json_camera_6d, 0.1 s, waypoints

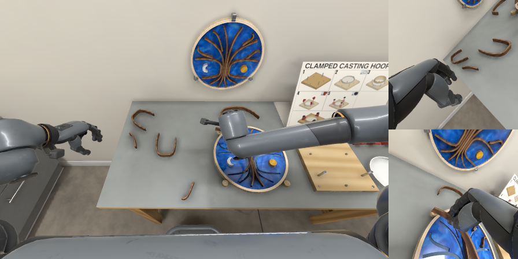R 143 2 654, 3 54 84, 42 -77 48, 0, tips 16 38 123, 24 54 125, 6 54 124, -14 42 56. L -363 54 551, 0 59 81, -24 78 -57, 38, tips 17 -20 124, 26 -74 125, 6 -74 125, -13 -40 67. Base. Camera 611, 0 -59 -81
{"right": {"position": [0.143, 0.002, 0.654], "rotation": [-0.909, -0.335, 0.249, 0.416, -0.774, 0.478], "gripper": 0.000, "thumb": [0.016, 0.038, 0.123], "index": [0.024, 0.054, 0.125], "middle": [0.006, 0.054, 0.124], "ring": [-0.014, 0.042, 0.056]}, "left": {"position": [-0.363, 0.054, 0.551], "rotation": [0.970, 0.198, -0.140, -0.243, 0.782, -0.574], "gripper": 0.038, "thumb": [0.017, -0.020, 0.124], "index": [0.026, -0.074, 0.125], "middle": [0.006, -0.074, 0.125], "ring": [-0.013, -0.040, 0.067]}, "base": [0.000, 0.000, 0.000]}

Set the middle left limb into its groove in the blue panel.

{"right": {"position": [0.161, 0.012, 0.651], "rotation": [-0.853, -0.417, 0.316, 0.520, -0.732, 0.440], "gripper": 0.000, "thumb": [0.020, 0.065, 0.110], "index": [0.023, 0.039, 0.118], "middle": [0.006, 0.042, 0.118], "ring": [-0.013, 0.043, 0.056]}, "left": {"position": [-0.362, 0.053, 0.551], "rotation": [0.970, 0.199, -0.140, -0.243, 0.782, -0.574], "gripper": 0.038, "thumb": [0.017, -0.020, 0.124], "index": [0.026, -0.074, 0.125], "middle": [0.006, -0.074, 0.125], "ring": [-0.013, -0.040, 0.066]}, "base": [0.000, 0.000, 0.000]}
